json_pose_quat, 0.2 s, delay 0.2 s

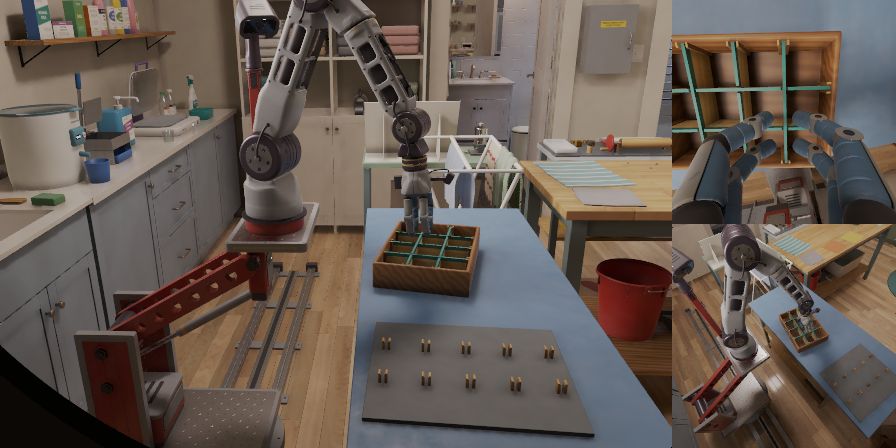R 636 -136 131, 11 -3 -99, -22 -98 0, 20, tips 18 -19 147, 18 17 146, -18 18 147, -18 -17 146. Base. Camera 537 -1489 620, -8 94 -33, 100 7 -2
{"arm": {"position": [0.636, -0.136, 0.131], "rotation": [0.007, 0.992, -0.111, 0.055], "gripper": 0.020, "thumb": [0.018, -0.019, 0.147], "index": [0.018, 0.017, 0.146], "middle": [-0.018, 0.018, 0.147], "ring": [-0.018, -0.017, 0.146]}, "base": [0.000, 0.000, 0.000]}

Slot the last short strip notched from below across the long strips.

{"arm": {"position": [0.606, -0.125, 0.189], "rotation": [0.007, 0.992, -0.111, 0.053], "gripper": 0.041, "thumb": [0.018, -0.029, 0.147], "index": [0.018, 0.028, 0.146], "middle": [-0.018, 0.028, 0.147], "ring": [-0.018, -0.028, 0.146]}}
